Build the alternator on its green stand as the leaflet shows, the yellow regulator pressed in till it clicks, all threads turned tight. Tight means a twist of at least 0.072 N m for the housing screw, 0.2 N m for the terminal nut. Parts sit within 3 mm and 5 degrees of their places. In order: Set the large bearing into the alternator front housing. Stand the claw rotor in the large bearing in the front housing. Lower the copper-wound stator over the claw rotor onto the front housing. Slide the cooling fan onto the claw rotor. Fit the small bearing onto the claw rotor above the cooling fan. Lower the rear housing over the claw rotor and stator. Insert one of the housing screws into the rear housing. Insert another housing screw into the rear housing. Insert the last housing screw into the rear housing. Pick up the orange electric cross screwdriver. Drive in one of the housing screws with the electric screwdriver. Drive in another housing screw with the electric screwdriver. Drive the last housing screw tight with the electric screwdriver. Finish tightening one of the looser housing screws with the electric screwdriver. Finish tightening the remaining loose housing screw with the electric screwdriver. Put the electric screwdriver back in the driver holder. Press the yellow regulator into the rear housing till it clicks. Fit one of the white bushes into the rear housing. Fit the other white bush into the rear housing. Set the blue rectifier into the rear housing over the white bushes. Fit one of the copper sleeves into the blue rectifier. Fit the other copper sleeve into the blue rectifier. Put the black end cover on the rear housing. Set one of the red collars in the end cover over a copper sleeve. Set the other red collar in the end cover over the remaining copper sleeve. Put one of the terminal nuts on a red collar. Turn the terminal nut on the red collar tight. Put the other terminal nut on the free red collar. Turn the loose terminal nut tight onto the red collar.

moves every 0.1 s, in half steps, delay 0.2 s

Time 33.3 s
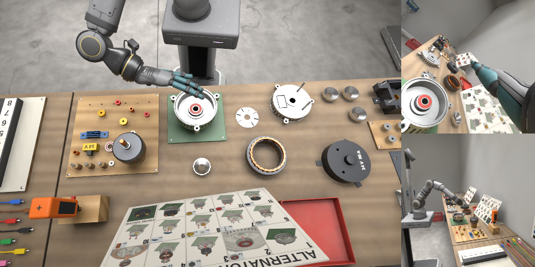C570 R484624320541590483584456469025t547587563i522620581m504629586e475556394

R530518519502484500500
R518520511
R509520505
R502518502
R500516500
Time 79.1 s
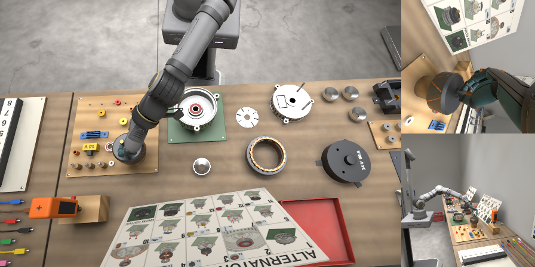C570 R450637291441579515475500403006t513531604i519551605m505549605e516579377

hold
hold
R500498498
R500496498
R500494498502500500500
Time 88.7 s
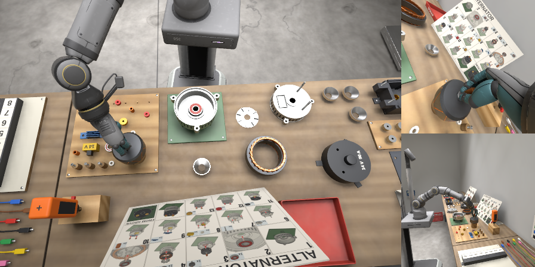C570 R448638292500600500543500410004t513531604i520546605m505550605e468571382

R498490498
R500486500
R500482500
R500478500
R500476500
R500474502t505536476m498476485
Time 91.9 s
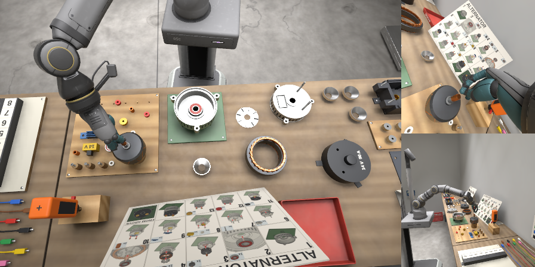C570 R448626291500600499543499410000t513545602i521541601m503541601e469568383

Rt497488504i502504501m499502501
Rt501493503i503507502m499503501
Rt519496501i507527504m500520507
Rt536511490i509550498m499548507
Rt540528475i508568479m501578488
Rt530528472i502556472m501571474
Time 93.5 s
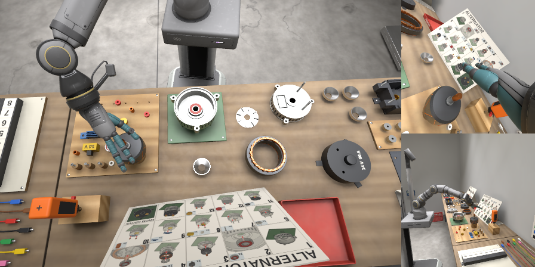C570 R448628292506599489546487412042t558573573i529623578m504632582e466567385

R488560512466488481500
R493556507
R498540502
R500522500498500498500
R500508500
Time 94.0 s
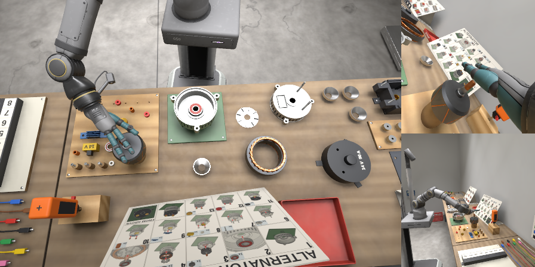C570 R446638294521592467550461423041t558573573i529623578m504632582e454572390

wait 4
R500498500
hold
R502498500
hold
hold
hold
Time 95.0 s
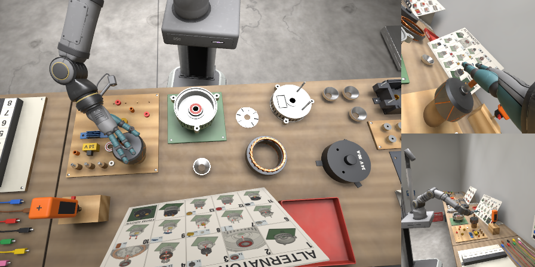C570 R446641294522591466550460423041t558573573i529623578m504632582e453574390

R500510500500498500500
R500520500
R500528500
R498530500
R498530500
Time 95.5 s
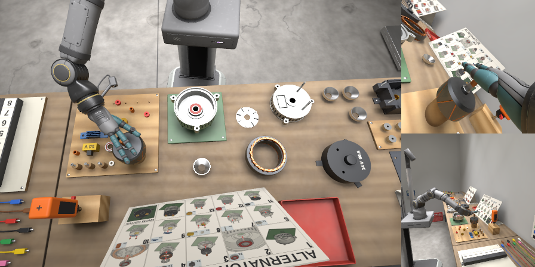C570 R446643294522591466550460424041t558573573i529623578m504632582e452574390

R500530500
R500530500i499500500
R500536500i499499501
R498542498i498499502
R498548498i497499502m502499502
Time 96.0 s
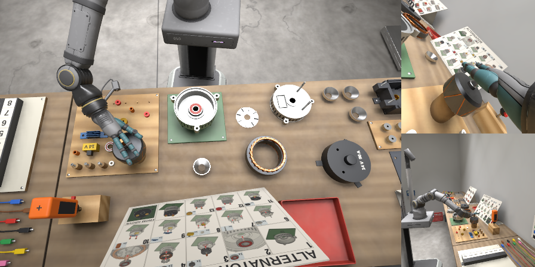C570 R446647294523591465550458424042t558573573i530624576m503633581e451577389

R498546498
Ri495499501m505495506
Ri493499502m508496505
Ri492499502m509497504
Ri491500501m509498503
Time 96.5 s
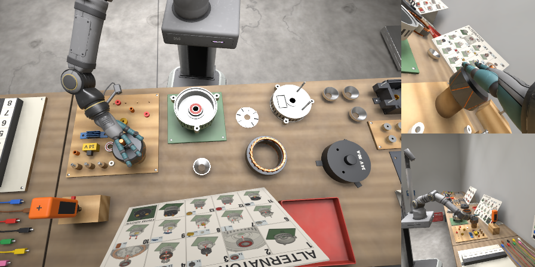C570 R446652294523591465550458425042t558574573i534623577m499633580e450580388

Ri490500500m508498503
Ri490501499m508499502
Ri491501499m509499501
R503514495i491501498m510499501
R505514493i490501497
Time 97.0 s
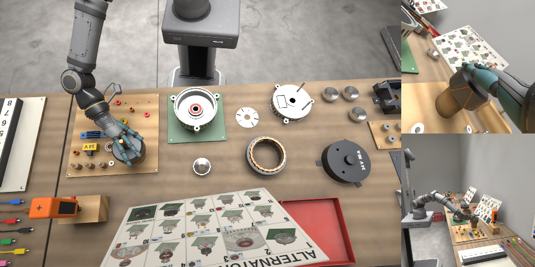C570 R446652294523591465550458424040t558574573i533621580m500632582e450580388

R507512491i490502497m511499501
R508510488i489502497m512499501
R510506486i489503496
R510504486i488503497m513499502
R510504486t499499502m513498502
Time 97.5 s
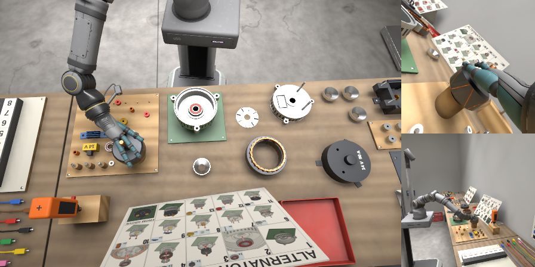C570 R446652294523591465550458424039t558574571i532621578m501632582e450581388

R510504486i487503498m514498502
Rm514498502
Rt499499502i486503499m515499499
Ri485501500m515499500
Rt499498502i485500501m515499499
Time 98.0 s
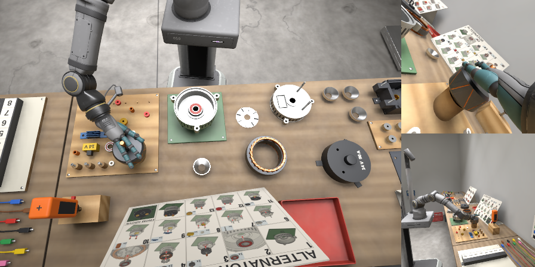C570 R446652293523590464550457425040t558574572i532622577m502631583e450581387

Ri484499502m516499499
R509506490509500503500i484500502m516500498
Ri483501500
Rt500499502i483501501m516501496
Ri482499502m517500496
Ri481499502
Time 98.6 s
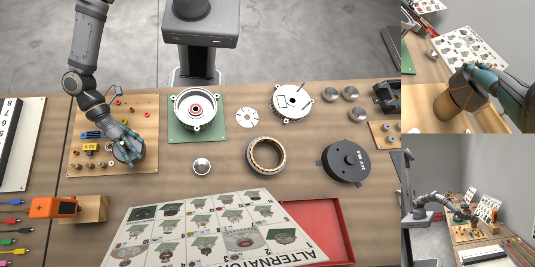C570 R447651293524590463550456425040t556574573i533623577m503631584e450581387

Rt502498501m517501495
Ri480500501
Rm518501494
Ri479499501m518501494
Rm518501493
Rt502499500i478499501m519501493
Ri478499501m519501492
Ri477499500m519501491
Rt501499500m520501491
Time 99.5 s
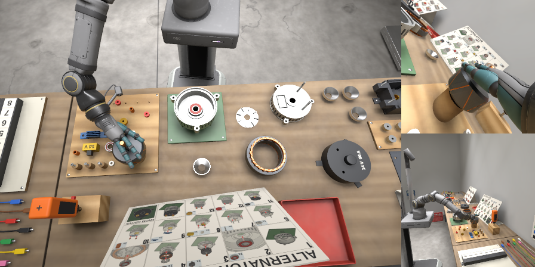C570 R447651293524590463550456425041t558573574i532622578m503631583e450581387

Ri476498500m520500493
Rm520501494
Rt500499500m521501494
Ri475498500m521501496
Ri475498499m521501496
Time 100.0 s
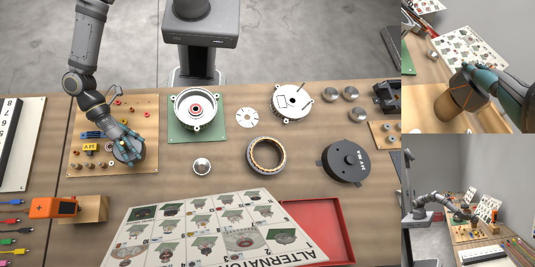C570 R447652293525590464549456425041t558573573i531623578m503632579e450581387

Ri474498499m522499499
Ri474498499m522497500
R506506489i473498498
Ri473499497m522497500
Ri473499496m523497500
Ri473500495
Rt499501500i473501494
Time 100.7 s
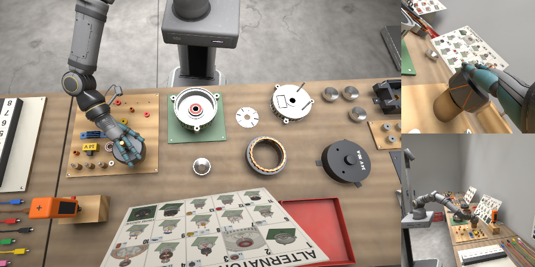C570 R447651293524590464549456425042t559573573i531622579m503633580e450581387

Ri473501493m523495502
Ri473502493
Ri473502492m523494503
Ri473502492m523493503
Ri473502492m524493504
Ri473502492
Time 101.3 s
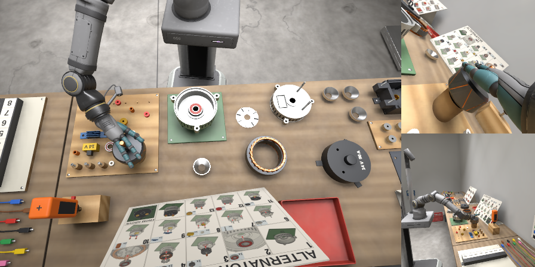C570 R447651293524590463550456425042t558573573i532623577m504634579e450581387

Ri473501493
Ri473501492
Ri473501492m523493503
Ri473502492
Ri473501492
Ri473501493
Rt500500501i473501493m524495500
Ri473501493m524496500
Ri473501493
Ri497498504m500501499
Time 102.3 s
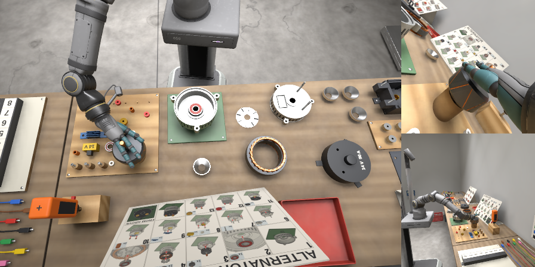C570 R447651293524590463550456425041t558574573i532625574m505631583e450581387

Rt499503498m500499501
Rt498505495i495499503
Rt494510491i492499503m503498503
R509506490t492510491m503498503
Rt491509494
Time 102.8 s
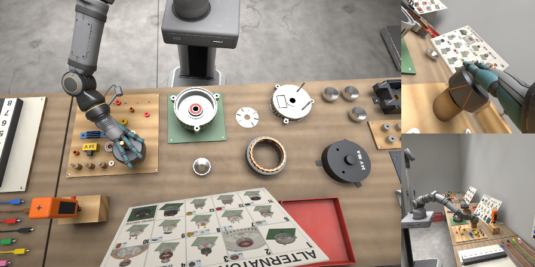C570 R447652293524590463550457425038t557577570i535623577m500632582e450581387

Ri491500502m503497504
Ri490500502m506497504
Rt498501500i489499502m507498503
Ri488500501m508498502
Ri487500501m509499502
R509508490i487500500m510498502
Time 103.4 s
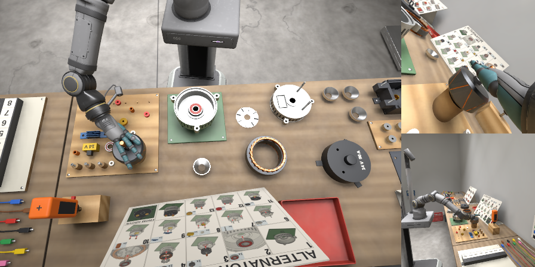C570 R447651293523590463550457425025t547587563i533620581m498629585e450581387

R509510490t501500500i486500501m511498502
R509514490i485500500m512499501
R507518491i485500500m512499501
R507520491i484500500m513498502
R507522491t499500500i483499501m513498502
R507526491i483501499m514498502
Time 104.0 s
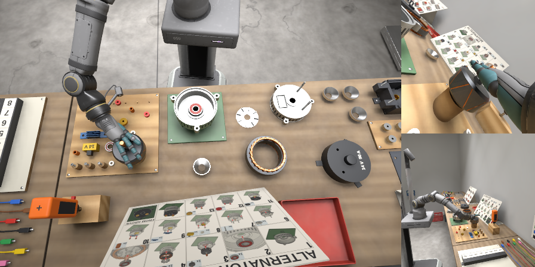C570 R447652293523590463550456425024t548587562i530619582m498629585e450581387

R507528491i482501499m515498502
R507530491i482501499
R507532491i481500500m516497503
R507532493i480498501m517497502
R507532493i479497502m518497502
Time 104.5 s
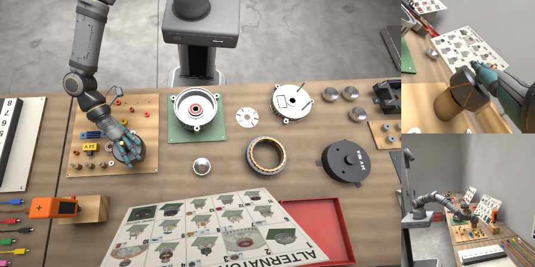C570 R447652293524590462550456426026t547587562i529622578m499629585e449582387

Ri478496503m516498502
R507530493i477496503m517498502
Ri476495504
Ri476495504m519497503
Ri475494504
Ri475493505m520496503
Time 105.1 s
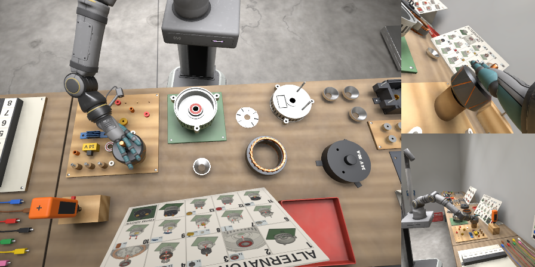C570 R447653293524590462550455426027t547587562i527624577m498629585e449583387

Ri474492506m522496502
Ri474492506m522496502
hold
Ri473490508m523497501
Ri473489508
R507532491m524497500
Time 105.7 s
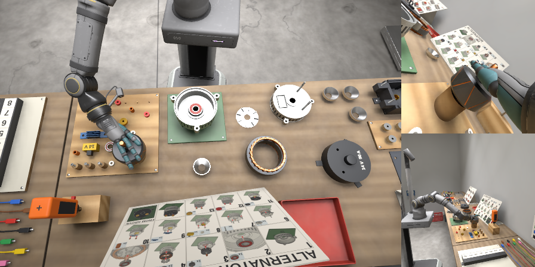C570 R447653293524590462550455425026t547587562i527623578m499628586e449583387

R507536491
R507538491i473489507m525497499
R507538491m525498498
R507540491m526498498
R509542490i471490506m526498498
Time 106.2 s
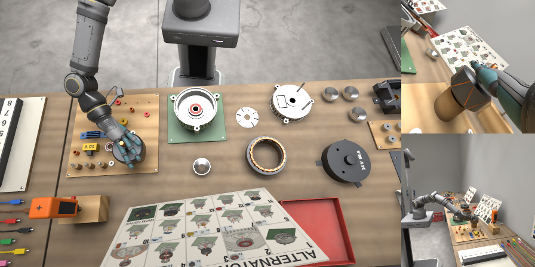C570 R447653292524589462549455426024t547587562i527620581m500627588e449583387

R508544488m527498498
R508546488m527498497
R499504494502500500500m528497497
R499504494m529496498
hold
Ri471490505
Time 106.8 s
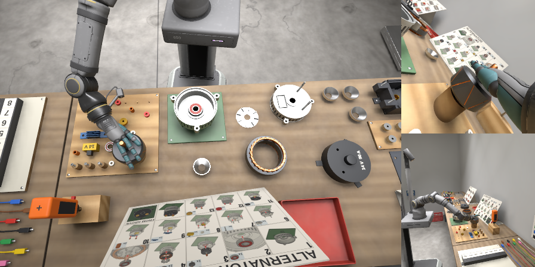C570 R447653292525589461549454426025t547587562i527621581m501628586e449584387

Rm529499495
Ri471491504m530499494
hold
R501506494
R503506491i471492503m530499493
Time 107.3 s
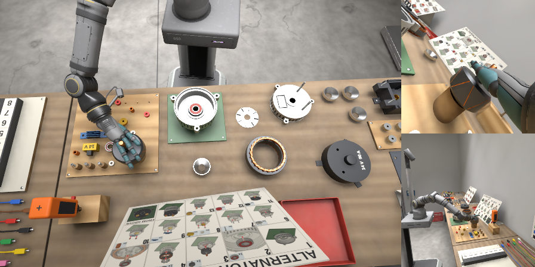C570 R447652292526588461548453426022t547587562i527617585m501627587e448583388

R504506489i471492502m530500493
R508506486i471493502m530500492
R509506484i471494501
R511506482i471496499m530500493
R511506482m530499494
R513506480i471496499m530499494
R515506479i470497498m530499494
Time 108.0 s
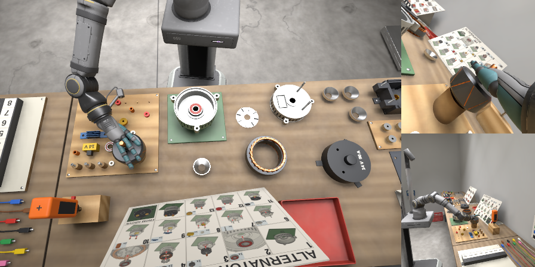C570 R447653292526588460548452426023t547587562i528617585m501628587e448583388

R517506479i470497498
Ri470497498
R517504479i470497498
hold
Rm530497496
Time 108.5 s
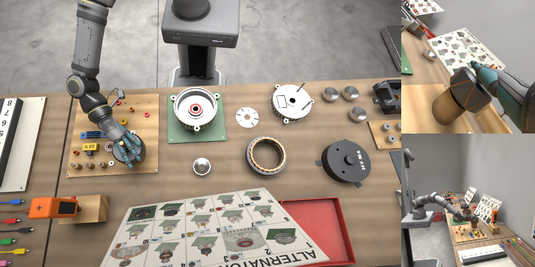C570 R447653291527587458548450427025t547587562i528618583m501630584e448584388

hold
Rm529496497
hold
Rm529497497
Ri469497499m528497497
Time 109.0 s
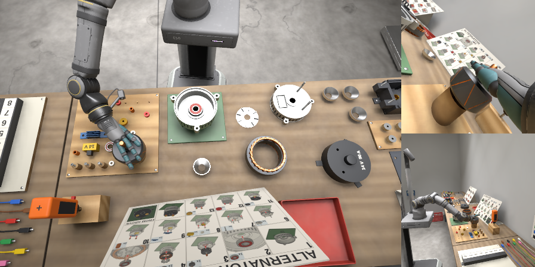C570 R447653291527586457547449428024t547587562i529619582m502630585e447585388

Rm528497497
Ri468498498m527497497
Ri467498498m527497497
Rm527497496
Ri467498498
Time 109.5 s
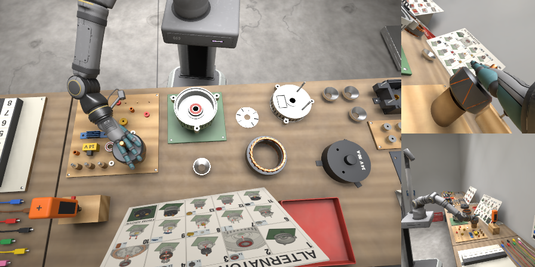C570 R448653291527586457547449428025t547587562i531619582m504630585e448585388

R513506484m526496497
R512506488i467499497m526496498
R511506494i466496499m526497496
R508506501i466498497
R507506507i466495501m525498495
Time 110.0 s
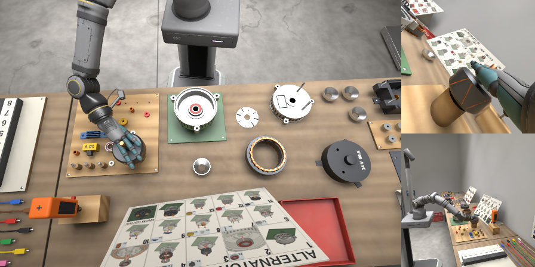C570 R448652291526586457548450428025t547587562i532621580m504629586e448584388

R504506511i467494501m525498494
R502506514i467497498m525498494
Ri467499496m525498494
R503506506m525497495
Ri467499495m525497495
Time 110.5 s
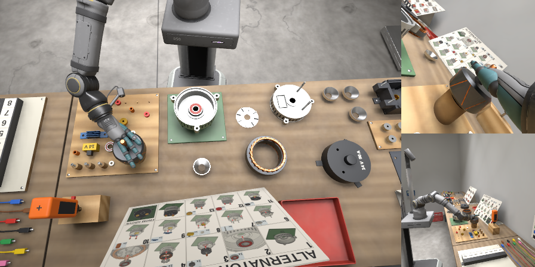C570 R448652293526588461548453426024t547587562i531618584m504629586e448582389

Ri467499495m525498493
Ri467499495m524498493
Ri467499495m524499492
R502504502i467498495m524499492
R502500502i467498495m524498493
R502496500i468498495m524499492
R502492500i467496497m524499492
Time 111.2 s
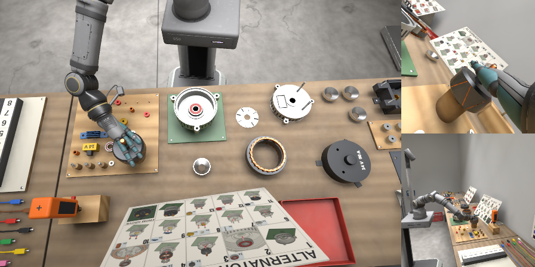C570 R448652293526589462548454425026t547587562i531619582m504632582e448581389

R502488500i468499493m524499491
R500482500i468500492m524499491
R498478498i468501490m523499491
R498472498i467499494m523499491
R498468500i467499493m523499491
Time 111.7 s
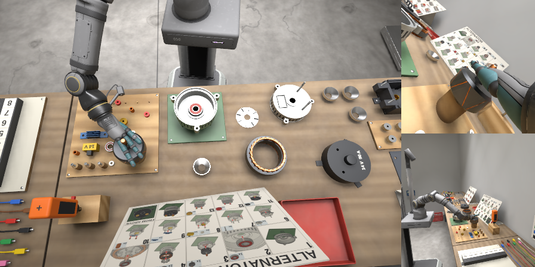C570 R448652294526589463549455425027t547587562i531619582m505633580e449581389

R498466502i468502489m523500491
R496468503i468500491m523500490
R496470503i468503487m522500490
R496474503i467501490m522500491
R498476502i468501489m522499491
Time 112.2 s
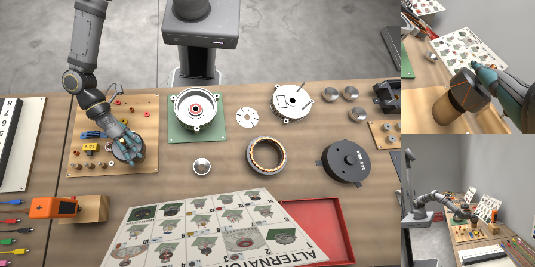C570 R448650293525590463549456425027t547587562i532621580m504633580e450579389

Ri468501489m522499492
R498482502i468501489m522499492
Ri468501488m522499492
Ri468501489m522499492
R499486504i467501489m522499493
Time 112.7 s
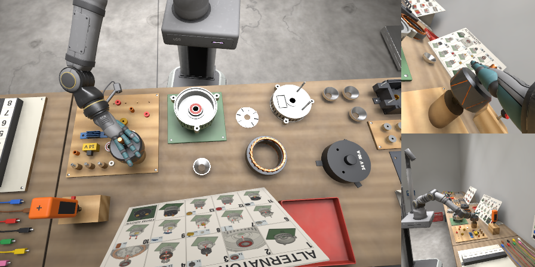C570 R447647293525590463549456425029t547587562i532623576m504634578e450578389

Ri467500490m521499493
Ri467500490m521499493
Ri467500490m521498494
R499484504i467500490
R499480504i467500491m521498494
R498474502i467499492m520498494
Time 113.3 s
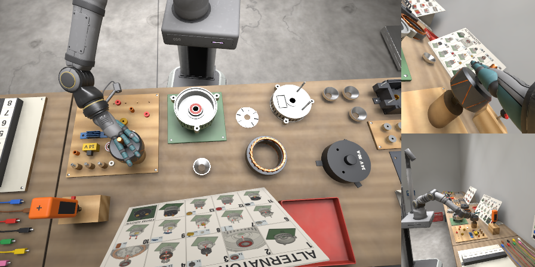C570 R447647293525590463549456425030t547587562i532625575m504635577e450578389

R498472502i467499493m520498496
R498470502i467499493m520498498
R497468505i467499493m520498499
R497470505i467499493m520498499
Ri467499493m520498499
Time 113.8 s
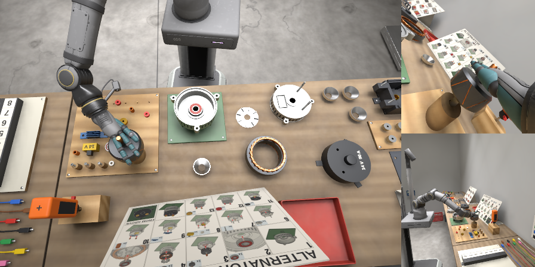C570 R448645293525590463549456425028t547587562i532625574m504632578e451577390

R498480502i467499492m520498500
Ri467499492
Ri467500491m520498500
Ri467500491
Ri467500490m520498500
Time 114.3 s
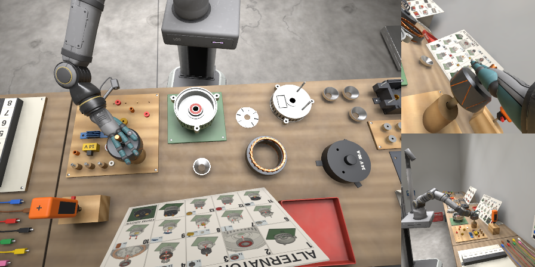C570 R447642293525590463549456425027t547587562i532624576m504631581e451575390

Ri467500490m519497500
R499482504i467501490
R499476504i468501490m519497500
R499468504i468501489m519498500
R499466504i468501489m519498501
R501466506i468501489
R503466508i468501489m519494504
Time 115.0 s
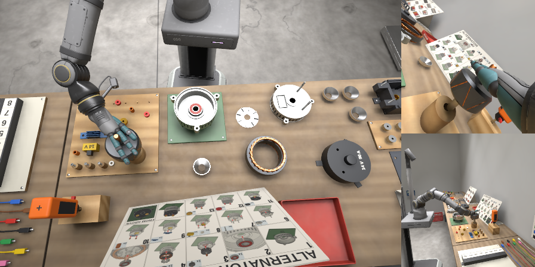C570 R447640293525590463549456425028t547587562i532623577m504632582e451575391

R506466509498498500500i468501488m519493505
R508468511498496500500i468501488m519493505
R510470512498494500500i468501488m519497500
R513470514498492498500i468501489
R519472519500490498500i468500490m519500496
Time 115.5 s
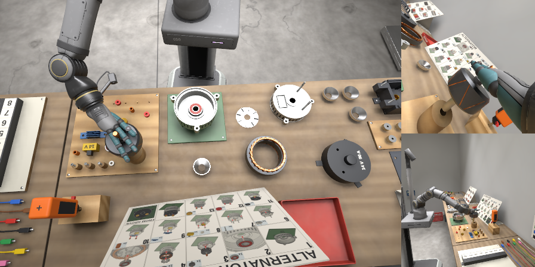C570 R448636294525589463550455426025t547587562i532625575m504626590e452572392

R526472524500486498500i468500490
R538470532500482498500i468500491m519501495
R547468539498476498500i468500491m519501494
R559470547498472498500i468499492m519502493
R566470552500468498500i468499492
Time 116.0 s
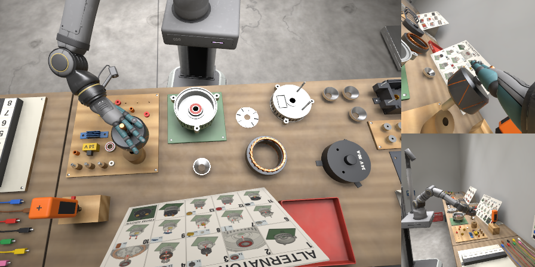C570 R453633297528589465556455430025t547587562i532625574m504625590e454569393

R571472557500464498500i468499493m519501494
R575474558500462498500i468499492m520501495
R575476558499462496500i468499493m520501495
R575478558499464496500i468499493m520502494
R575482558499464496500i468499493
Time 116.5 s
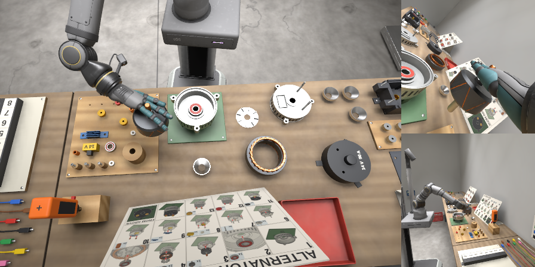C570 R468629308536589472571454447027t547587562i531625574m504628586e456564397

R577482558500462498500i468499492
R572486555500464498500i468499492
R567490549502466498500i468499492m520500496
R556496543501472496500i468499492
R547498539501474496500i468499492m520500497
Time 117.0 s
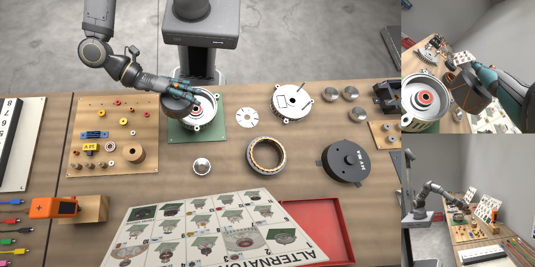C570 R484628320543589483582453467027t547587562i531624575m504630583e460560399

R536504530500480498500i468500491m520499498
R528506524500484498500i468500491
R517510515i468500490m520497501
R508508509i468500490m520496501
R501508504i468500490m520495502
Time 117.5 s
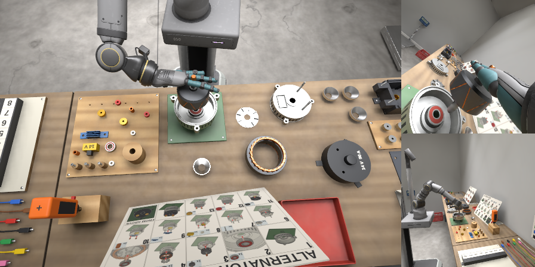C570 R494630327546588491586453480028t547587562i531624576m504631583e462559398

R498506502i468500490m520497500
R496506503i468500490m520497500
R498504502i468500490
R496500503i468500490m520497499
Ri468500490
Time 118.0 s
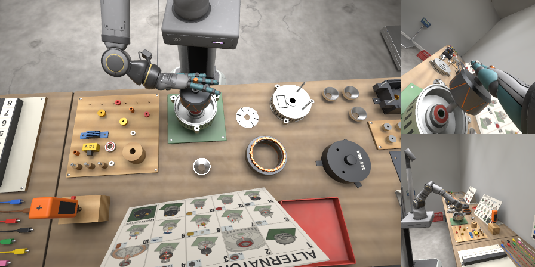C570 R495634327547588491586452481027t547587562i531624576m504629586e461561396

Ri468501489
Ri468501489m520498499
Ri468501489
Ri468500490
Ri468500490m520499498
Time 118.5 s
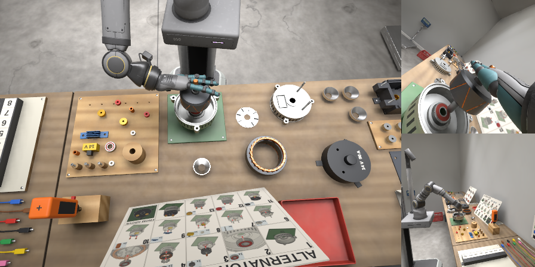C570 R495636327547588491586453481026t547587562i531624575m504628587e460561396

Ri468500490m520499497
Ri468500490m520499497
Ri468500490
R498490502i468500490
R499492504500500498500i468500490m520498499
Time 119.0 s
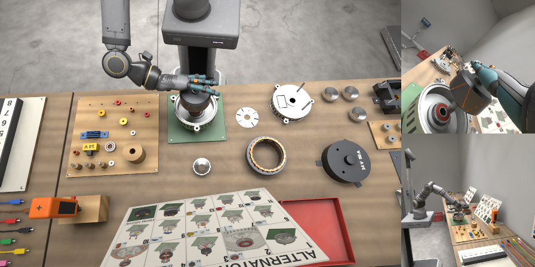C570 R495635327547588491586453481027t547587562i531624575m504628586e460561396

R499492504502500498500i468500490
R499492504i468500490
R496492503502500498500i468500490m520499498
R496492503501500496500i468500490
R497494505i468500490
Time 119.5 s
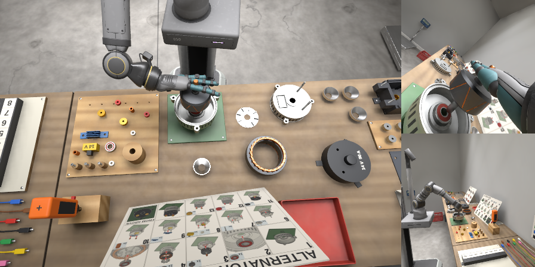C570 R495636327547588492586452480027t547587562i531624575m504628586e460562396

R499492504501500496500i468500490
R499492504502500498500i468500490m520498498
R498492502504500497500i468500490
R498492502i468500490m520498499
R498494502502500498500i468500491
